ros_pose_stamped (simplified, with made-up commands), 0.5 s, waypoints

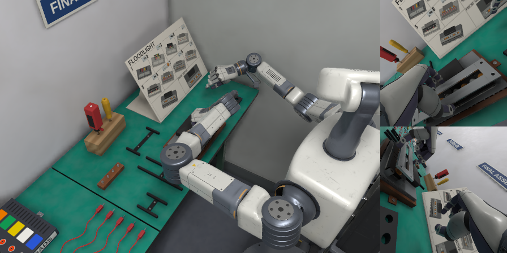R 687 -302 102, 56 38 -74, 12 84 53, 15, tips 15 26 124, 15 68 125, 6 44 74, -10 40 66, -21 39 59. L 565 -90 78, 3 1 -100, -99 -17 -3, 34, tips 15 -12 125, 15 -78 125, 6 -45 63, -10 -43 56, -22 -42 51. Base. Camera -15 653 1068, 45 -52 -72, -75 -66 0
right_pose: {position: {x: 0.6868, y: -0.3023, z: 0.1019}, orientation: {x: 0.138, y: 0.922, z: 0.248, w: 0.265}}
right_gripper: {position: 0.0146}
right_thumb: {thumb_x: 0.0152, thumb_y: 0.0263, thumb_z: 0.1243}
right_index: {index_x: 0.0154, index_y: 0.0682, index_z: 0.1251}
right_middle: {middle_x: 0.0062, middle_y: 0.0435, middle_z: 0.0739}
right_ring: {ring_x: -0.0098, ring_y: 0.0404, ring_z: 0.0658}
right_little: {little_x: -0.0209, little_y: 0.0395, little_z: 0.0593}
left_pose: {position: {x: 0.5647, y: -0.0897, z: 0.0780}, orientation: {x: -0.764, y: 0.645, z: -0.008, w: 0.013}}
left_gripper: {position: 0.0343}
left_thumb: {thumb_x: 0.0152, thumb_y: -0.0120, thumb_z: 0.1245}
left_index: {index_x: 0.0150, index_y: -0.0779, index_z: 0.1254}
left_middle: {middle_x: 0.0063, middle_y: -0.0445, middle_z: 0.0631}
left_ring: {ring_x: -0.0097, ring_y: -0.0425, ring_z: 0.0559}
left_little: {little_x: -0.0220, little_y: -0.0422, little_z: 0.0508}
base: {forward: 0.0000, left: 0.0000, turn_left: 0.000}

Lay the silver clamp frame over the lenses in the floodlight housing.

right_pose: {position: {x: 0.6870, y: -0.3021, z: 0.1018}, orientation: {x: 0.138, y: 0.922, z: 0.248, w: 0.265}}
right_gripper: {position: 0.0144}
right_thumb: {thumb_x: 0.0150, thumb_y: 0.0264, thumb_z: 0.1243}
right_index: {index_x: 0.0152, index_y: 0.0684, index_z: 0.1250}
right_middle: {middle_x: 0.0058, middle_y: 0.0437, middle_z: 0.0735}
right_little: {little_x: -0.0211, little_y: 0.0396, little_z: 0.0592}
left_pose: {position: {x: 0.5597, y: -0.0936, z: 0.0756}, orientation: {x: -0.765, y: 0.644, z: -0.007, w: 0.011}}
left_gripper: {position: 0.0187}
left_thumb: {thumb_x: 0.0152, thumb_y: -0.0247, thumb_z: 0.1235}
left_index: {index_x: 0.0158, index_y: -0.0661, index_z: 0.1239}
left_middle: {middle_x: 0.0063, middle_y: -0.0446, middle_z: 0.0631}
left_ring: {ring_x: -0.0099, ring_y: -0.0420, ring_z: 0.0564}
left_little: {little_x: -0.0214, little_y: -0.0414, little_z: 0.0513}
